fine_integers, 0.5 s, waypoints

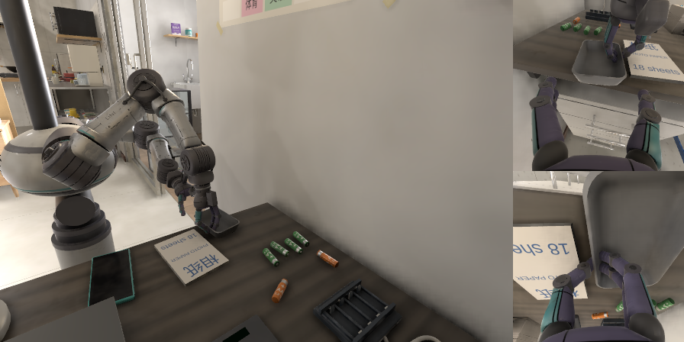R 259 -356 18, 4 -20 -98, 99 17 0, 0, tips 0 -7 96, 8 5 97, -8 4 97. L 276 -255 26, 17 -93 -33, -98 -18 0, 83, tips 0 50 96, 8 -49 97, -8 -49 97. Camera 29 -843 381, 56 74 -37, 81 -59 4
25863,-35611,1843,19150,22765,-1953,11,0,-665,9591,760,521,9697,-760,430,9663,27582,-25468,2593,16021,-13386,11383,8320,0,5004,9598,760,-4933,9671,-760,-4933,9671

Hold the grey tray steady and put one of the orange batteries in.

25883,-35608,1819,19147,22770,-1963,1962,0,-1608,9621,760,1489,9712,-760,1484,9680,27586,-25476,2587,16022,-13388,11383,8320,0,5004,9598,760,-4933,9671,-760,-4933,9671
